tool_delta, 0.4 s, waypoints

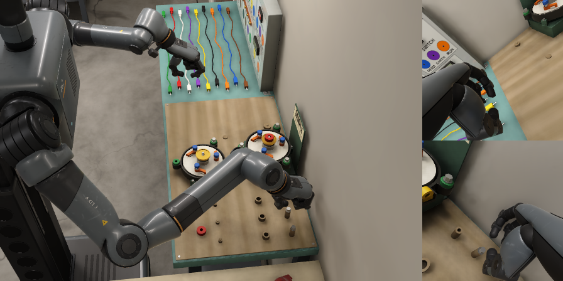R 222 1085 764, 0 100 -1, 96 0 28, 9, tips 18 29 107, 25 64 109, 6 44 75, -13 40 67. L -67 1031 1222, 0 100 0, -99 0 -11, 9, tips 17 -28 108, 25 -64 109, 6 -44 75, -13 -40 66. Base. Camera 1148, 1 74 67, 100 -1 0

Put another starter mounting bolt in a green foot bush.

R500501532500501499499t500500500i500500500m500500500r500500499 L500500500500500500499t500500500i500500500m500500500r500500500 B500500500
